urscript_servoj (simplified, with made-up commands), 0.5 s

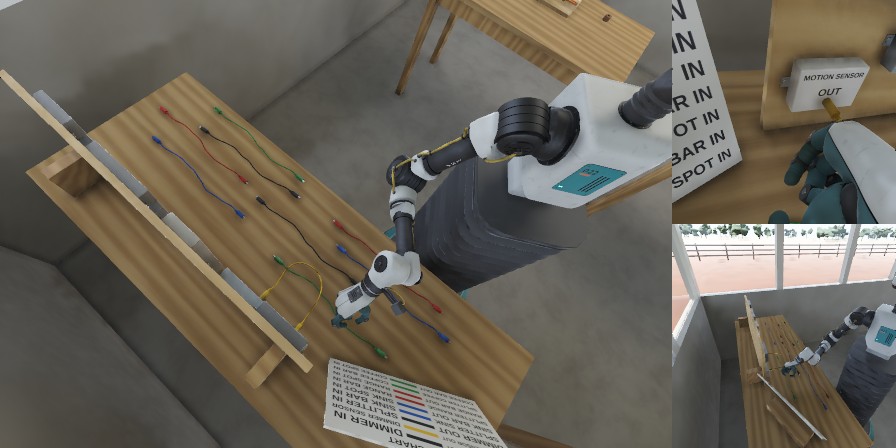R joints -8 29 108 -3 -65 87, 439 -416 84, 40 20 -89, 44 -90 0, 13, tips 17 27 107, 17 66 108, 6 44 74, -10 40 66, -21 39 60. Torso joints 427. Base. Camera 545 -540 1009, -39 2 -92, -20 97 11
servoj([-0.1481, 0.5060, 1.8876, -0.0439, -1.1298, 1.5165])
rq_move(222)
set_thumb([0.017, 0.027, 0.107])
set_index([0.017, 0.066, 0.108])
set_middle([0.006, 0.044, 0.074])
set_ring([-0.010, 0.040, 0.066])
set_little([-0.021, 0.039, 0.060])
set_torso([0.427])
set_base([0.000, 0.000, 0.0000])

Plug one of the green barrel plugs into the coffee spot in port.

servoj([-0.1283, 0.4715, 1.8814, 0.1692, -0.9948, 1.1235])
rq_move(221)
set_thumb([0.017, 0.027, 0.106])
set_index([0.017, 0.067, 0.108])
set_little([-0.021, 0.039, 0.059])
